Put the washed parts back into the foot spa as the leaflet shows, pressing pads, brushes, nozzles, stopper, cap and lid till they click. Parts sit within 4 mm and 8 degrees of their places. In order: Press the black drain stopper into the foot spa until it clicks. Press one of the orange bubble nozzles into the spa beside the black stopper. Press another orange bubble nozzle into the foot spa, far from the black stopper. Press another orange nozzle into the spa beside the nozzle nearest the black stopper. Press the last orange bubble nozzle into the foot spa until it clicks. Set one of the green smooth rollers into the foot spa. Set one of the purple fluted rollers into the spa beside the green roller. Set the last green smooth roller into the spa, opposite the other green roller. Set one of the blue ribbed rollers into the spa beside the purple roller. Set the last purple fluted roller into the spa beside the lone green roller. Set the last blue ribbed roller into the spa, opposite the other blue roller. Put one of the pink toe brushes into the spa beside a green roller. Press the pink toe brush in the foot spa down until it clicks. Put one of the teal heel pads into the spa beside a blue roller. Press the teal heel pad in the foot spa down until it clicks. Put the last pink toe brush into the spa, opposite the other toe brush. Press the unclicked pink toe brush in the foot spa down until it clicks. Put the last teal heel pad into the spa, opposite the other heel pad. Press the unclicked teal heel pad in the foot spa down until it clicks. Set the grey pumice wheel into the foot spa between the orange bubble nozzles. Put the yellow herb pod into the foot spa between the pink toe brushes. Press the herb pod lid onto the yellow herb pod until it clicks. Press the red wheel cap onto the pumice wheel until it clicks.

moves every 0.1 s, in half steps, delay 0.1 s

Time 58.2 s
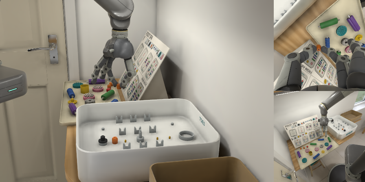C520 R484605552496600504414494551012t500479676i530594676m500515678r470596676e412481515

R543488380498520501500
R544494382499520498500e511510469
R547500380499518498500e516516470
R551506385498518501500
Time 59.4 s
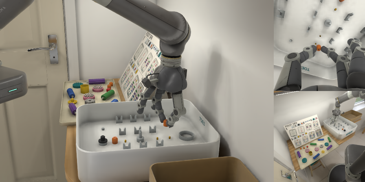C520 R525615487496600505443493582012t500479676i530594676m500515678r470596676e438509492

hold
hold
R499498503499500498500
hold
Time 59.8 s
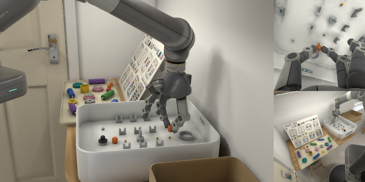C520 R527616487497600505444494583012t500479676i530594676m500515678r470596676e438509492

R500500500
R499508503
R499518503
R499522503
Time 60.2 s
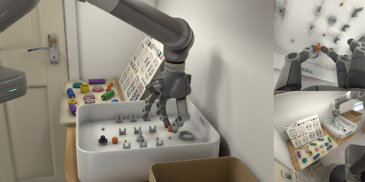C520 R527617487497600504444495583012t500479676i530594676m500515678r470596676e438509492

R499520503
R498518501
R500514500
R500508500
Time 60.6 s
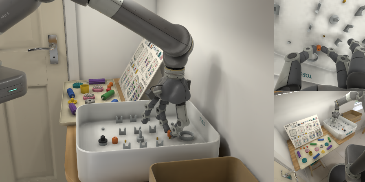C520 R527622488497600504444495583011t500480676i530594676m500514678r470596676e439511492

hold
R499506498
hold
R499506498t500514495i500502499m500479491r500501499
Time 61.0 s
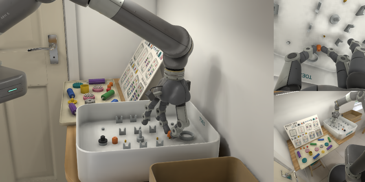C520 R527622488497600504444495583011t500480676i530594676m500514678r470596676e439511492

R499512498t500524489i500505498m500465481r500504498
R499518498t500532483i500504499m500454469r500503498
R499524498t500532483i500501500m500453469r500501500
R499528498i500498501r500498501
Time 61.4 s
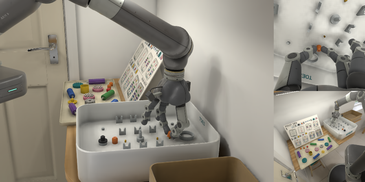C520 R527623488498600504444495583010t500481675i530598675m500514677r470598675e440511492

R496532498i500497501r500497501
R496536498i500497501r500497501
hold
R497532499
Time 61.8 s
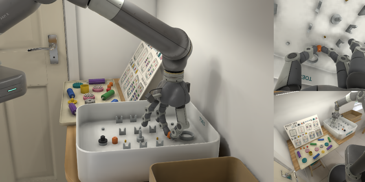C520 R527624488498600504444496583009t500482674i530596676m500515677r470595676e440512492

hold
hold
R498534501
R498536501
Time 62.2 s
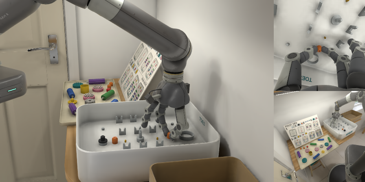C520 R526624487498600504444495583009t500483674i530595676m500515677r470595676e440512492

R499538503
R499538503
hold
hold
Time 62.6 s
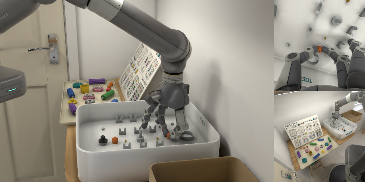C520 R526625487499600504444496583009t500483673i530595676m500516677r470595676e440512491

hold
hold
hold
hold
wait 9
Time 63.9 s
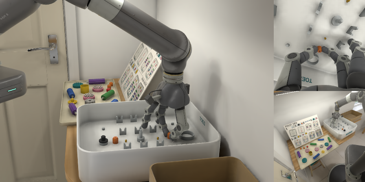C520 R526625487499600504444496583009t500483673i530595676m500516677r470595676e440512492

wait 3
R497526502t500522490m500461479
R497516502t500508497m500485495
R498508501t500499500m500500501
R498502501t500498500m500502500
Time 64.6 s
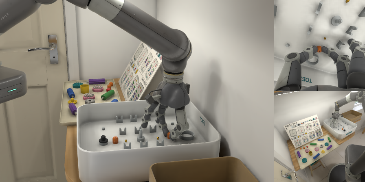C520 R526625487498600505444495583011t500482674i530595676m500516677r470595676e440512492

R498498501t500498500m500503500
R498490501t500497500m500503500
R491466504t500489501i500514493m500511500r500514493e488476511
R478440510t500487501i500520489m500510500r500520489e474454515
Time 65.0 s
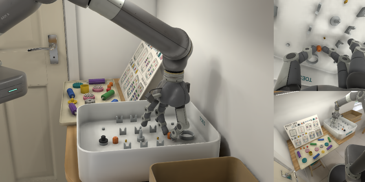C520 R525621488497600504444495583021t500477674i530597675m500521678r470597675e438509493

R452430532t500492501i500522486r500522486
R428436555500502500500t500497501i500516489m500503500r500515489
R422448578i500511491r500511491
R426462595i500507494r500507494
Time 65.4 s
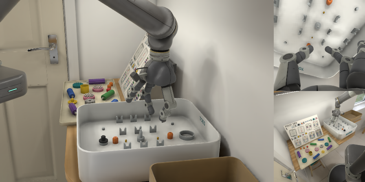C520 R514608497498600504444495583036t500469675i530620661m500528678r470618662e429497496

R437476607
R445482616499502503500i500505496
R452486619i500505496r500501499
R458492621501500502500
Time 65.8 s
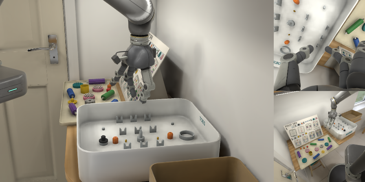C520 R499602524498600504445496584036t500469676i530622660m500528678r470624657e416484508

R464500623i500503497
R466506623r500501500e494496549
R466510623
R465514621
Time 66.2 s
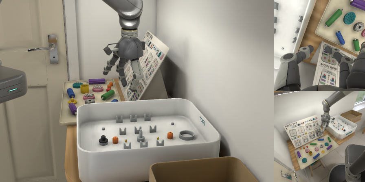C520 R492603548498600504445495584036t500469676i530624657m500528678r470625656e414482516

R464520620
R463524621
R462526619
R462528616502498499500
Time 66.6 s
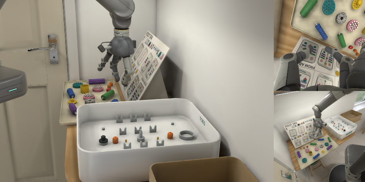C520 R484608575497600504445495584036t500469676i530625657m500528678r470625657e416484527

R463530618
R464532620
R467530620
R468526618e506536570
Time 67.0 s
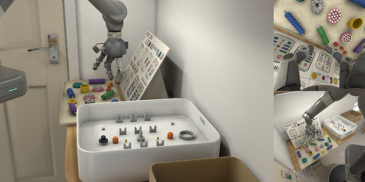C520 R475615605497600504445495583036t500469676i530625657m500528678r470625657e419492543

R469524612e503538570
R474522601502498499500e505538562
R482522577
R487522549
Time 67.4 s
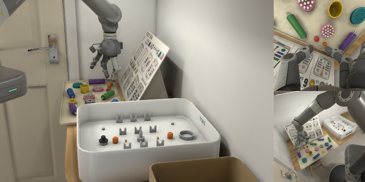C520 R469620626497600504444495583036t500469676i530625657m500528678r470625657e420498555

R494514523
hold
hold
hold
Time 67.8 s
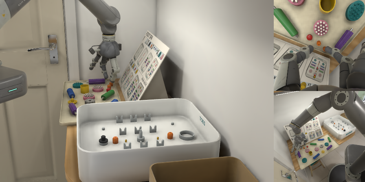C520 R468622631498600504444495583036t500469676i530625657m500528678r470625657e420502559

R499516498t500503500m500496500
R497532499t500504500
R498534501t500504500m500495500
R500530500t500504500m500495500
